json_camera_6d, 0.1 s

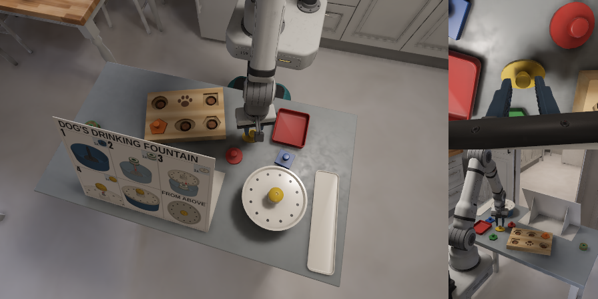R 94 -62 783, 5 36 93, -99 12 0, 30. Base. Camera 761, -5 -36 -93
{"arm": {"position": [0.094, -0.062, 0.783], "rotation": [0.114, 0.926, -0.361, -0.992, 0.123, 0.001], "gripper": 0.030}, "base": [0.000, 0.000, 0.000]}

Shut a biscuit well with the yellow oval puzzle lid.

{"arm": {"position": [0.095, -0.055, 0.801], "rotation": [0.114, 0.925, -0.361, -0.992, 0.123, 0.002], "gripper": 0.032}, "base": [0.000, 0.000, 0.000]}
